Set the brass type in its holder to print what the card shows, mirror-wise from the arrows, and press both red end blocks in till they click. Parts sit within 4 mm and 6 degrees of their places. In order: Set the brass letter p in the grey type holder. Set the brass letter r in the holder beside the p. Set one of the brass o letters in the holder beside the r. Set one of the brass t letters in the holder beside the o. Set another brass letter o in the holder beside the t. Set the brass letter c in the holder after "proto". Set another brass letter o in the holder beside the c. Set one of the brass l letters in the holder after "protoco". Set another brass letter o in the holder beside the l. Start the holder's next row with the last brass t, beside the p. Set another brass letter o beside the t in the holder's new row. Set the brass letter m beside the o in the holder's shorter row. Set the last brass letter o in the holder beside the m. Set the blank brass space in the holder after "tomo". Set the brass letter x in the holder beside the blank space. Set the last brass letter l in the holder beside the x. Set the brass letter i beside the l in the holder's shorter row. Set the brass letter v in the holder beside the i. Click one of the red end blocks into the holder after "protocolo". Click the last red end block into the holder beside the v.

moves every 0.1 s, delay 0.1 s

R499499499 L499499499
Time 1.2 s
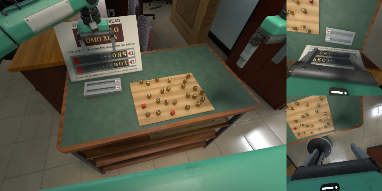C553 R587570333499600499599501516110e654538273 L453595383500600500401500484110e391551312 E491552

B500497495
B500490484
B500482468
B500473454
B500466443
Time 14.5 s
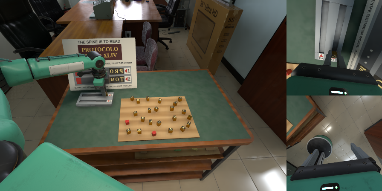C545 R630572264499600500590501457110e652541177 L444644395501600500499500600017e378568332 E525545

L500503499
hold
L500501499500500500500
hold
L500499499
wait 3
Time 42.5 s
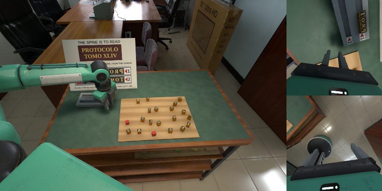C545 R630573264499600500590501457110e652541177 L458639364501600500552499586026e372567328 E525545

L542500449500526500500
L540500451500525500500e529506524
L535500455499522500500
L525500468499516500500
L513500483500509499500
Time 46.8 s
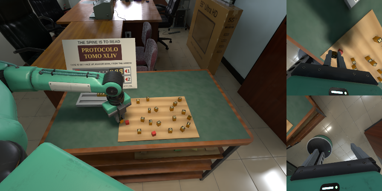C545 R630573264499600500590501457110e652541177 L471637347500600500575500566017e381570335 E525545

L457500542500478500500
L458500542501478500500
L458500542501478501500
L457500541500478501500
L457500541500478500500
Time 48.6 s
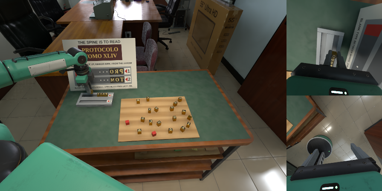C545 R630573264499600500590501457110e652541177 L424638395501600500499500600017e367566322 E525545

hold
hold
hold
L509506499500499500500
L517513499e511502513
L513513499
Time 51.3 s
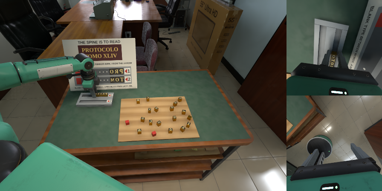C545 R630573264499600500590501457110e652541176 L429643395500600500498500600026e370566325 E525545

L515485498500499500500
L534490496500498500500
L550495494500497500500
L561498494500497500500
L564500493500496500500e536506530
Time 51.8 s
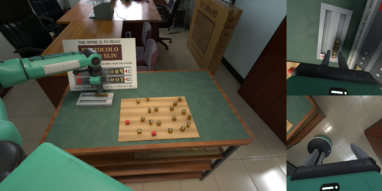C545 R630573264499600500590501457110e652541177 L447638393500600500495500600026e379568334 E525545

L565501493500496500500e540505530
L565500493500496500500e543504529
L565500493500496500500
L564500493500496500500
L561500493500497500500
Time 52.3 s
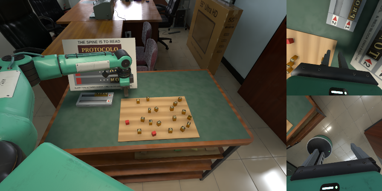C545 R630573264499600500590501457110e652541176 L483639390500600500487500599026e403571349 E525545

L556500493501497499500
L538500496
L520499498500499500500
L507499499500499500500
hold
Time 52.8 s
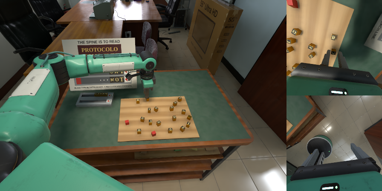C545 R630573264499600500590501457110e652541176 L505639387499600500483500598026e418574354 E525545

hold
hold
hold
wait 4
L498507499e501500500
L497515499
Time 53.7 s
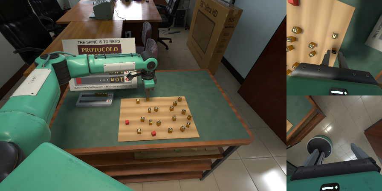C545 R630573264499600500590501457110e652541176 L505639387500600500482500598026e418574354 E525545

L498515499
L499512499
L499506499
hold
hold
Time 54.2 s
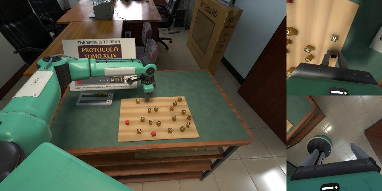C545 R630573264499600500590501457110e652541176 L505646387500600500482500598026e418576354 E525545

L499499500500500500486
hold
hold
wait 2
L500499499500500499493
hold
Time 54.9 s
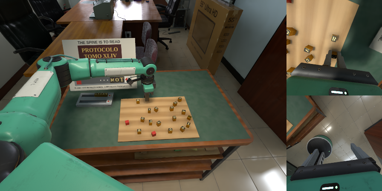C545 R630573264499600500590501457110e652541176 L505646387500600500482500598017e418576354 E525545

L499499499500500500504
hold
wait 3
L499490500
L498482500
L493479500
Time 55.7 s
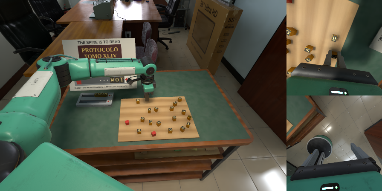C545 R630573264499600500590501457110e652541176 L505643387500600500482500598017e418575354 E525545

L486480500500501500500
L469486502500502500500
L451494504500503500500e462494487
L441498504500503500500e455492482
L438499504500503500500
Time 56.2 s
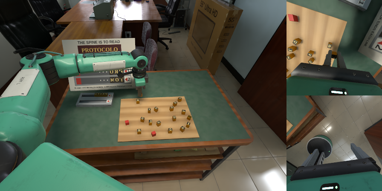C545 R630573264499600500590501457110e652541176 L488637389500600500486500599017e401570348 E525545

L438500505499503500500
L439501505499503500500
L438500505500504500500
L438500504500504500500
L438500504500503501500e469491474
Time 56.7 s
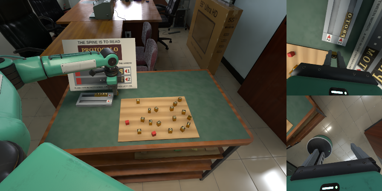C545 R630573264499600500590501457110e652541176 L454637392501600500493500600017e379568333 E525545

L440500504500503501500
L442499505500503500500
L447500504500503500500
L463500502
L480499501
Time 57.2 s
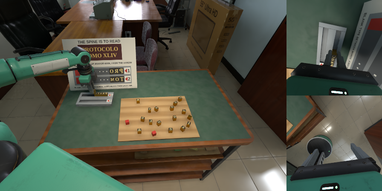C545 R630572264499600500590501457110e652540177 L423637394500600500498500600017e367564321 E525545

L492499500
hold
hold
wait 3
L501498499
hold
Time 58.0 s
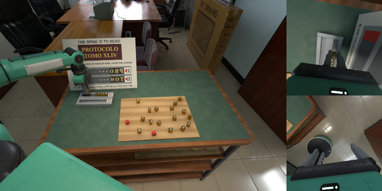C545 R630572264499600500590501457110e652540177 L420637395500600500498500600017e366564320 E525545

L501499499
hold
hold
L508506499501501500500
L516513499
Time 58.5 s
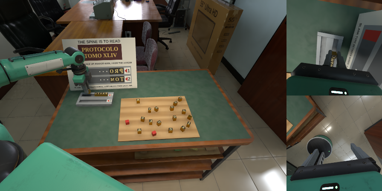C545 R630572264499600500590501457110e652540177 L421638395500600500498500600017e366564321 E525545

L513513499
L505510499
L501508499
L500506499
L500503499
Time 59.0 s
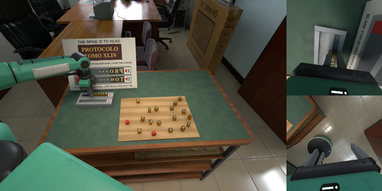C545 R630572264499600500590501457110e652540177 L425645395500600500499500600017e369566323 E525545

hold
hold
L500501499500500500510
L500501499500500500509
L500499500
L500498500
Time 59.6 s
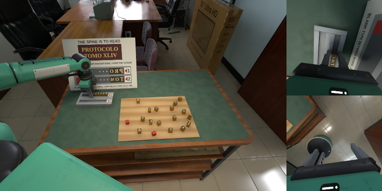C545 R630572264499600500590501457110e652540177 L425645395500600500499500600026e369567324 E525545

hold
hold
L500492499
L501486499
L505484496500498500500
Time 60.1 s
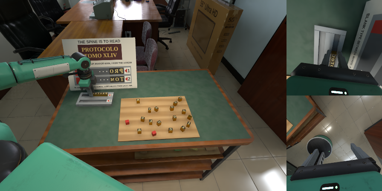C545 R630572264499600500590501457110e652540177 L426642395500600501499499600026e369566323 E525545

L512485491500494500500
L527489483500487500500e504496505
L541494475500480500500
L550498471500476500500
L552500469500475500500
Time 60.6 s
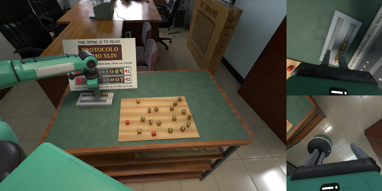C545 R630573264499600500590501457110e652541177 L440638386500600501475499597026e370565325 E525545

L553500467500474500500
L553500467500474499500e523505521
L554500468500474499500
L554500467500474499500
L552501468500474500500
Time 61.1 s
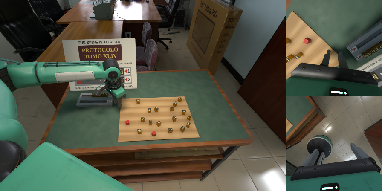C545 R630573264499600500590501457110e652541177 L470639369500600501432499573026e381569336 E525545

L552500468500474500500e539510525
L551500469500475499500e543508524
L545499472500477499500
L531499480500484499500
L516500489499491499500
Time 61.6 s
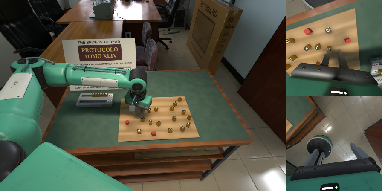C545 R630573264499600500590501457110e652541177 L497639352500600501406499534026e404575349 E525545

L506500496
hold
L499499499500500500500
hold
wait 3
L498500500
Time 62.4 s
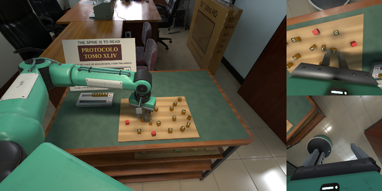C545 R630573264499600500590501457110e652541177 L499639351500600500405500531026e406576350 E525545

hold
hold
hold
L499507498
L499515497500499500500
L499516498
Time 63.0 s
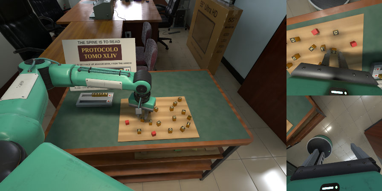C545 R630573264499600500590501457110e652541177 L499642350500600500405500531026e406578349 E525545

L499512499
L499507499
hold
hold
L499499500501500500486
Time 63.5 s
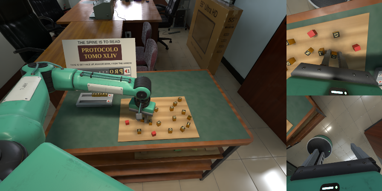C545 R630573264499600500590501457110e652541177 L499646350500600500405500530026e406579349 E525545

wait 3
L499499499500500500493
hold
L499499500500500500504
hold
hold
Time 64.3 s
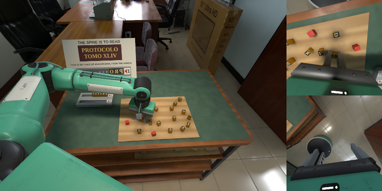C545 R630573264499600500590501457110e652541177 L499646350500600500405499530017e406579349 E525545

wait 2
L500490499
L499482500
L494479502500502500500
L486481506500506500500
L469487516500513500500e472486489
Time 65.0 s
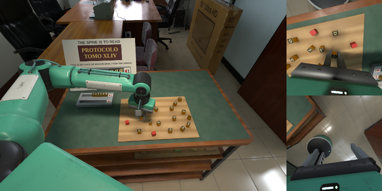C545 R630573264499600500590501457110e652541177 L498640351499600500405499531017e405577349 E525545

L453494524499520500500e459485481
L444498529499524500500e455489475
L441499531500525500500e456489472
L439500532500526500500e462490472
L440500531500526500500e467490473
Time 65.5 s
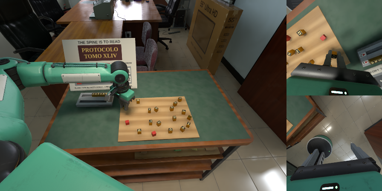C545 R630573264499600500590501457110e652541176 L470637366500600500426500568017e380569335 E525545

L440501531500526500500
L440500532501527500500
L440500531501527501500
L441500530500526501500
L443500530500525500500
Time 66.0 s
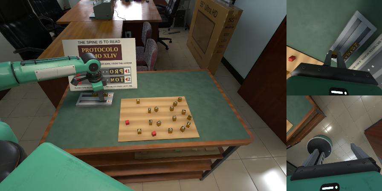C545 R630573264499600500590501457110e652541177 L436638384500600500469500595017e367565322 E525545

L449500527501523500500
L464500518501516501500
L481499509501509501500
L494498503
L499498500500501500500
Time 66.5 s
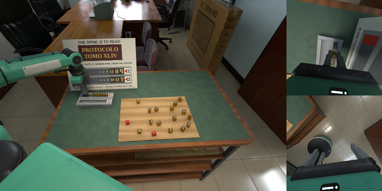C545 R630573264499600500590501457110e652541177 L416638395500600500499500600017e365565319 E525545

hold
hold
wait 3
L501499499
hold
hold
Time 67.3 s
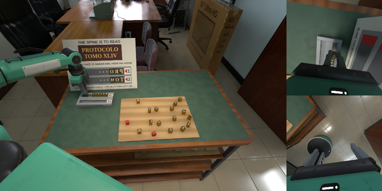C545 R630573264499600500590501457110e652541177 L417638395500600500499500600017e365565319 E525545

hold
L509505499
L516512499500500499500
L512513499
L504511499
L501508499
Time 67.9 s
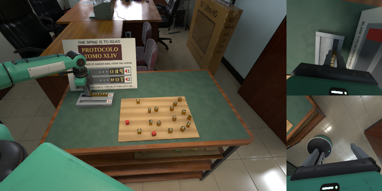C545 R630573264499600500590501457110e652541177 L421642395501600500499500600017e367566321 E525545

L501506499e502497503
Le503498504
hold
L500500499
hold
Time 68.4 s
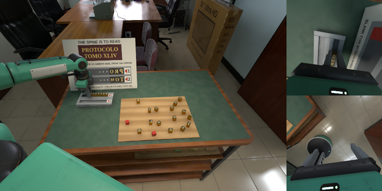C545 R630573264499600500590501457110e652541177 L422645395501600500499500600017e368566322 E525545

L500500499501500500510
L500500499500500500509
hold
hold
hold
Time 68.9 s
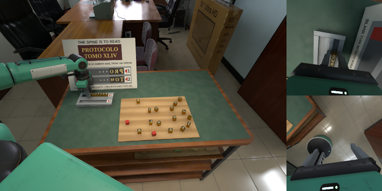C545 R630573264499600500590501457110e652541177 L422645395501600500499500600026e368566322 E525545

hold
L500492499
L500486499
L505483497
L512484493
L527490484
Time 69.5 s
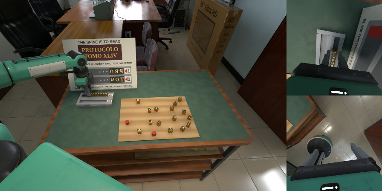C545 R630573264499600500590501457110e652541177 L424639393501600500499500600026e367565322 E525545

L541496476
L550498472
L553499470
L554499470500499500500e519503520
L553500470e522502522
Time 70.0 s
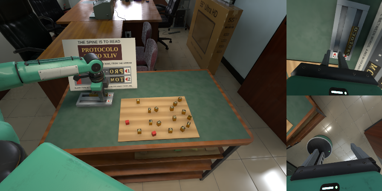C545 R630573264499600500590501457110e652541177 L451638379500600500498500600026e373567329 E525545

L554500469
L554500469
L553499470
L553500470
L553500470e543508526
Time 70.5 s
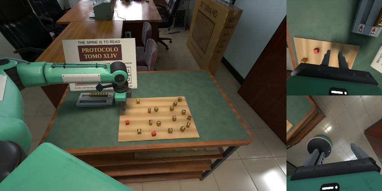C545 R630573264499600500590501457110e652541177 L481639362500600500498500600026e390572342 E525545

L553500470e546506525
L551500471
L545499474500499500500
L531499482
L516500490
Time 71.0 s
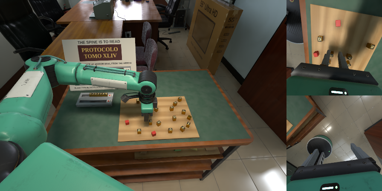C545 R630573264499600500590501457110e651541177 L506639348499600500497500600026e413575353 E525545

L505500496
hold
L499499500
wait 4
L498500500
hold
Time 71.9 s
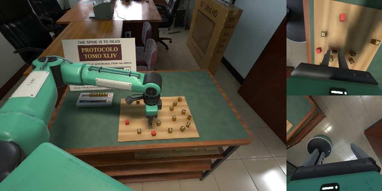C545 R630573264499600500590501457110e652541177 L508639347500600500497500600026e415576353 E525545

hold
hold
L498507500
L498515500
L498516500
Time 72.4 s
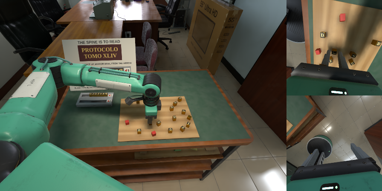C545 R630573264499600500590501457110e652541177 L507642347500600500497500600026e415576353 E525545

L499512500
L499507499
hold
hold
L499499500500499500486
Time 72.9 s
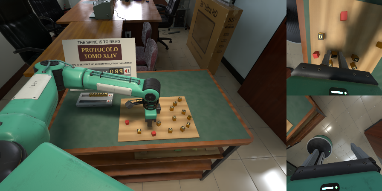C545 R630573264499600500590501457110e652541177 L507646347500600500497500600026e415579352 E525545

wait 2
L499499499
hold
L499499500500500500493
hold
L499499499500500499504
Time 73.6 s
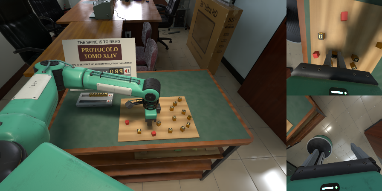C545 R630573264499600500590501457110e652541177 L507646347500600500496500600017e415579352 E525545

hold
hold
hold
hold
L500490500
L499482500
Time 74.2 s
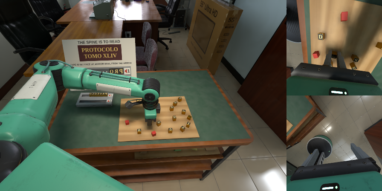C545 R630573264499600500590501457110e652541177 L507646347500600500496500600017e414579352 E525545

L493479502e495488500
L486481506e487486498
L470487515500501500500
L453494522
L444497526
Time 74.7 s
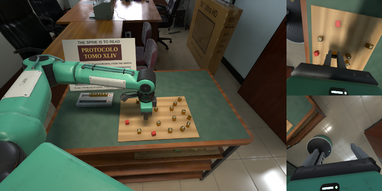C545 R630573264499600500590501457110e651541177 L500637351500600500497500600017e407573351 E525545

L440499528
L440500529e455490472
L440501529e461490472
L441500529e466490473
L440500529500501501500
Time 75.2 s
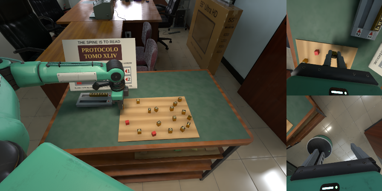C545 R630573264499600500590501457110e652541177 L469637367501600500497500600017e381569336 E525545

L441500529
L441500528
L440500528
L441500528
L444499528501501500500
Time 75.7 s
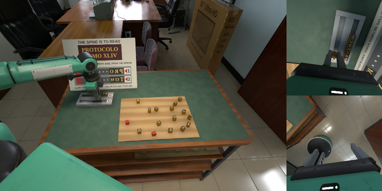C545 R630573264499600500590501457110e652541177 L432637385500600499498501600017e366565320 E525545

L449499525
L465499516
L481499508
L493499503
hold
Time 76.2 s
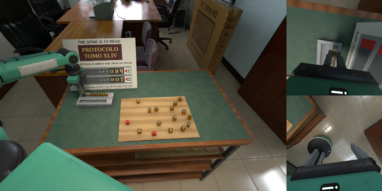C545 R630573264499600500590501457110e652541177 L412638395501600500499500600017e364564317 E525545

hold
L500499499
hold
hold
L501498499
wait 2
